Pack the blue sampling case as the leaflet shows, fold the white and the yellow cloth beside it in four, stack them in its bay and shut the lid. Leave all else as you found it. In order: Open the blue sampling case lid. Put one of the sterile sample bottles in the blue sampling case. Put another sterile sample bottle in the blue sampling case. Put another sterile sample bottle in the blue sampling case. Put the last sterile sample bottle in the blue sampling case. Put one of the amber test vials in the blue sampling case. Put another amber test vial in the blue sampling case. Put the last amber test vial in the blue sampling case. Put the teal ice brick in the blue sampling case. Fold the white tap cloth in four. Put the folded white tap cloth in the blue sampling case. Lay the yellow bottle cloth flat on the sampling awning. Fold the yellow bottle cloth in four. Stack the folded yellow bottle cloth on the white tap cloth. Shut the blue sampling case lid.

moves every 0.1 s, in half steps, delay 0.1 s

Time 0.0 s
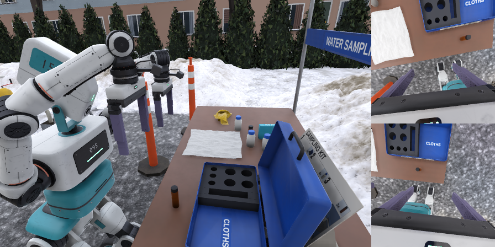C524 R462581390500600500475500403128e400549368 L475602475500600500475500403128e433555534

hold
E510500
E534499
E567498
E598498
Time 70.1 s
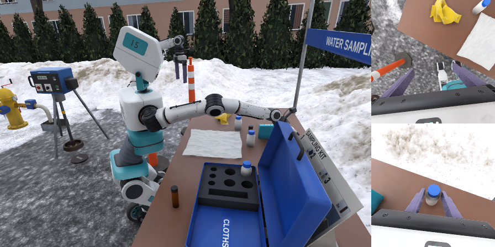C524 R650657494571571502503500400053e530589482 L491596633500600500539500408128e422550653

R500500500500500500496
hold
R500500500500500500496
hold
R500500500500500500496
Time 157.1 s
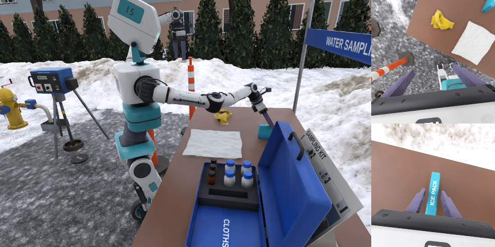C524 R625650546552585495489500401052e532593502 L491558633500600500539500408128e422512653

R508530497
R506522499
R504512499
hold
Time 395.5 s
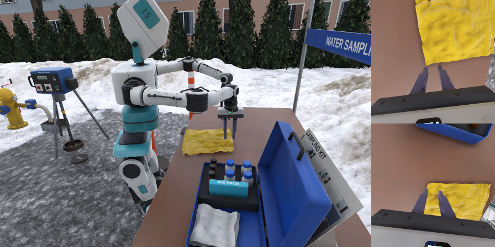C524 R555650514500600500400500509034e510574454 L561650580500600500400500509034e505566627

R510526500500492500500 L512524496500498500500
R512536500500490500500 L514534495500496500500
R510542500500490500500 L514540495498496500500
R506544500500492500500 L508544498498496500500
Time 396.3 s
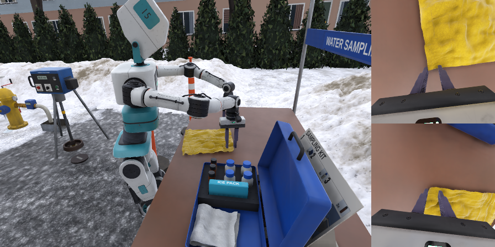C524 R558666514500600499400500499034e511581458 L565666579500600499400500506034e506575621

Re500498500
hold
hold
hold
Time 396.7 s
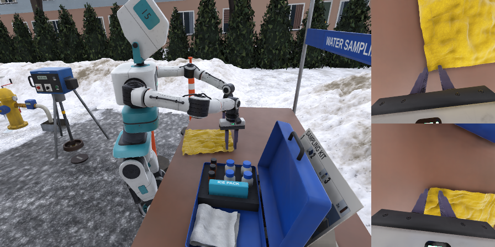C524 R558667514500600500400500499034e511581458 L565667579500600499400500506034e506576621

hold
R496502498502498500500 L496502498
R492506496 L492506496502500500500
R492508496 L492508496
R494510498 L494510494
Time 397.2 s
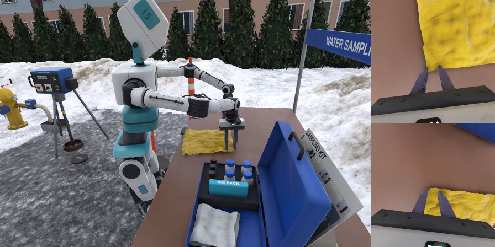C524 R557667514500600501400500498034e511581457 L564667579500600500400500505034e506576621

R496512500 L496512496
R498510500 L498512498
R500506500
hold
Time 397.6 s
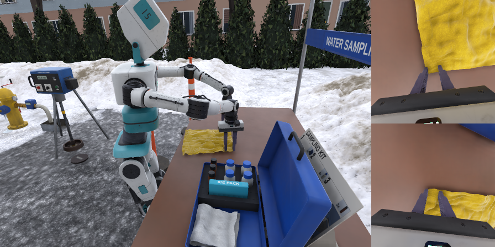C524 R556670513500600500400500498034e511582457 L563670578500600500400500505034e506577621

L500500500
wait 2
R500502500 L500504500
R500504500
R500504500 L500504500
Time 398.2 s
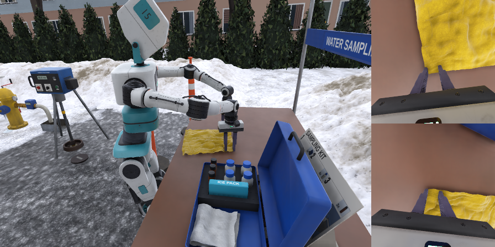C524 R556670513500600500400500498034e511583457 L563670578500600500400500506034e506578621

R500504500 L500504500
hold
R500502500 L500502500
R500504500 L500504500
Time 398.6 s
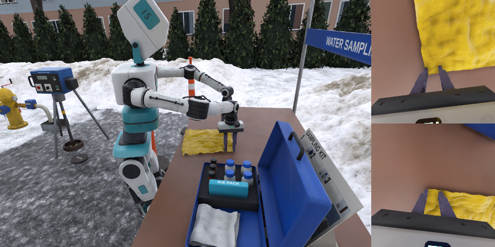C524 R556671513500600500400500498034e511583457 L563671578500600500400500506034e506578621

L500506500
hold
hold
R500504500500500500495 L500506500500500500495
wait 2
L498506502500500500495
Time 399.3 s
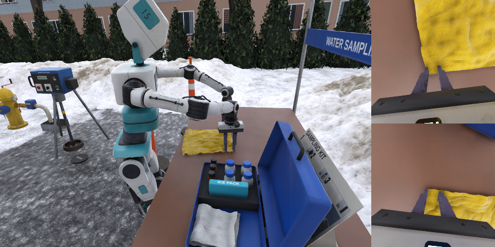C524 R556671513500600500400500498032e511583457 L563671578500600500400500506029e506578621

R500506500500500500495
L500506502500500500495
R500504500500500500495
L500508500500500502495
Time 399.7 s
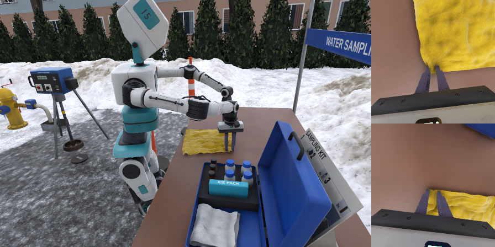C524 R556671514500600500400500498019e511583457 L563671578501600500400501506019e506578621

R500506498500500500495
L498508500500500500496
R500504498500500500496
L498506500500500500497
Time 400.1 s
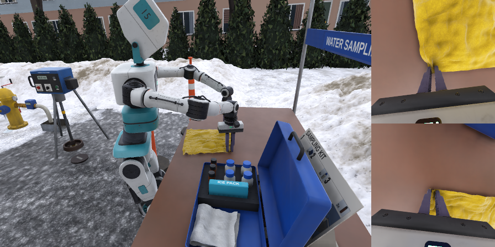C524 R556671514500600501400500498010e511583457 L563671578501600500400501505011e506578621

R502506500500500500497
L498508500
R500506498500500500497
L498508500500500502497
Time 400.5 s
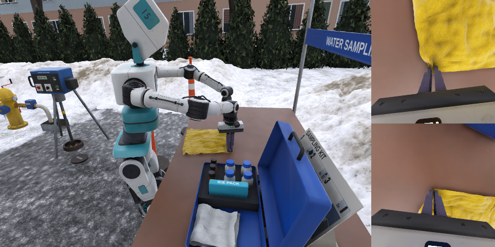C524 R556671514501600501400501498002e511583457 L563671578501600500400501505009e506578621

hold
hold
hold
R500506498500500502505
hold
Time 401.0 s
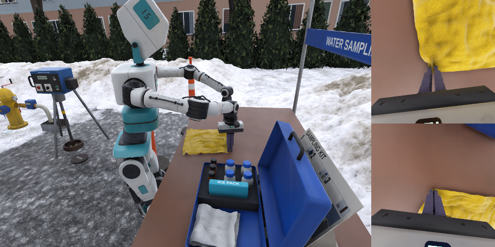C524 R556671514501600501400501498002e510583457 L563671578501600500400501505008e506578621

hold
R500508498
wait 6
R500506498
hold
hold
R496494494498502500500 L496496504
R494482488498504500500 L492484506500502502500
R492468488500506500500 L488468506500502502500
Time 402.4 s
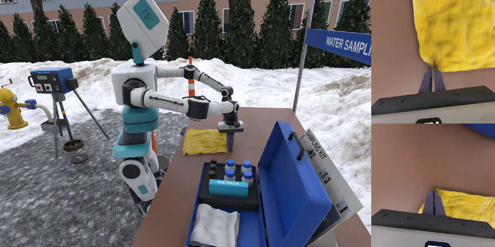C524 R556671513500600500400500499002e510583456 L562671578500600500400500505008e506578621

R488460488500506500500 L482462505500502502497
R484460489498506500500 L480460505
R482464491498506500500 L478464505e495466520
R482468493500506500500 L480468503500500500505
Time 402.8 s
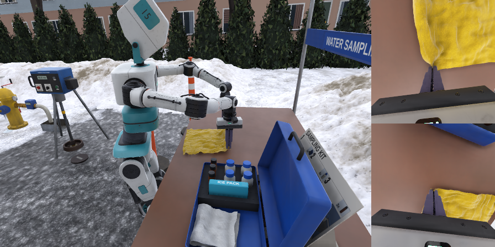C524 R553663510500600500400500503002e509579452 L559663580500600500400500507003e505573626

R482474497 L482476503
R490486498500502502500 L490486502500500500505
hold
L500500500500500502500
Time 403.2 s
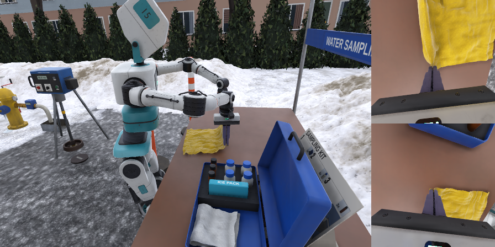C524 R550657509500600500400500506002e507576449 L555657580500600500400500507003e504568630

hold
hold
hold
R492498498500502500500 L492498500
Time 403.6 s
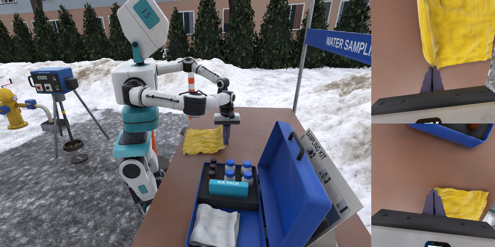C524 R550657509500600500400500506002e507576449 L555657580499600500400499507003e504568630

R482494499 L484492501
R474488497 L476486503500500498500
R468484497500502498500 L468484503498502498500
R462482498 L462482504
